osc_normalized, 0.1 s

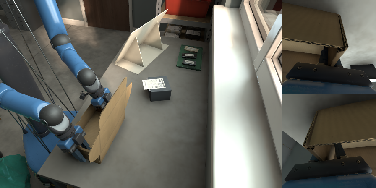R 569 -182 26, 43 0 -90, -15 99 -7, 36. L 535 54 26, 41 8 -91, -14 99 2, 13. Base. Camera 939 -392 738, -34 62 -71, 88 48 0

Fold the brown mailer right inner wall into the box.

[0.000, 0.000, 0.029, 0.000, 0.000, 0.000, 0.23, 0.000, 0.000, 0.000, 0.000, 0.000, 0.000, 1.00, 0.000, 0.000, 0.000]
